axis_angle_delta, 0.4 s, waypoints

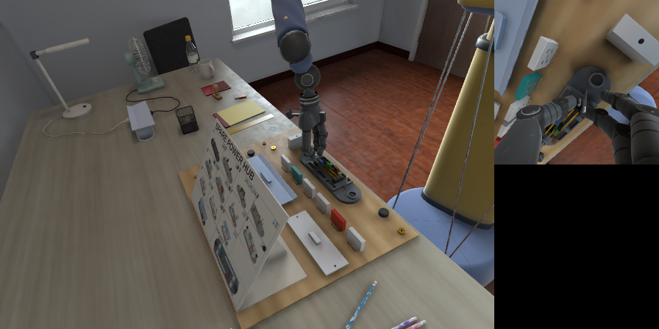R 591 -328 59, 8 19 -98, -95 -29 -14, 23, tips 0 -12 176, 15 50 178, -15 18 174. Camera 1191 188 707, -41 -64 -65, -77 62 -13

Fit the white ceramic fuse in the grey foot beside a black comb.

position: 0.0 -0.3 0.0; rotation: 0.99 0.02 0.15 1.1; gripper: 2.7; thumb: 0.0 -0.4 0.3; index: 0.0 0.0 0.0; middle: 0.0 0.0 0.0
